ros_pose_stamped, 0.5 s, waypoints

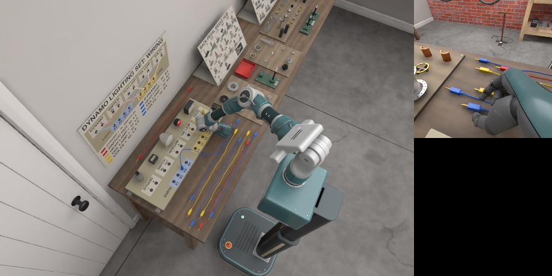R 437 -367 6, 2 -60 -80, -100 -4 0, 13, tips 15 27 124, 15 67 126, 6 44 74, -10 40 66, -21 39 60. Base. Camera 161 444 1482, 21 -41 -89, -87 -49 2
pose: {position: {x: 0.4372, y: -0.3670, z: 0.0060}, orientation: {x: 0.683, y: -0.659, z: 0.228, w: 0.217}}
gripper: {position: 0.0131}
thumb: {thumb_x: 0.0149, thumb_y: 0.0271, thumb_z: 0.1240}
index: {index_x: 0.0153, index_y: 0.0668, index_z: 0.1255}
middle: {middle_x: 0.0060, middle_y: 0.0437, middle_z: 0.0740}
ring: {ring_x: -0.0098, ring_y: 0.0403, ring_z: 0.0662}
little: {little_x: -0.0214, little_y: 0.0390, little_z: 0.0598}
base: {forward: 0.0000, left: 0.0000, turn_left: 0.000}

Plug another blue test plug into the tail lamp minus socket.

pose: {position: {x: 0.4329, y: -0.3737, z: 0.0017}, orientation: {x: 0.702, y: -0.639, z: 0.232, w: 0.211}}
gripper: {position: 0.0134}
thumb: {thumb_x: 0.0150, thumb_y: 0.0270, thumb_z: 0.1240}
index: {index_x: 0.0151, index_y: 0.0664, index_z: 0.1255}
middle: {middle_x: 0.0057, middle_y: 0.0441, middle_z: 0.0733}
ring: {ring_x: -0.0099, ring_y: 0.0404, ring_z: 0.0655}
little: {little_x: -0.0209, little_y: 0.0391, little_z: 0.0596}
